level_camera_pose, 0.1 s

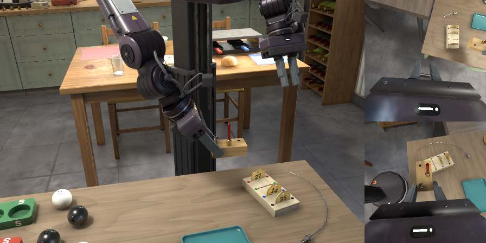R 61 414 724, 60 80 6, 10 0 -99, 40. L 273 324 897, 16 89 -43, -94 1 -33, 22. Camera 1331, -2 43 90, 100 4 0
R515604431560580506510500401040 L568581474516589457406501467022

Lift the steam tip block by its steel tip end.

R527603435560580506510500401030 L566581468513583446403500476022
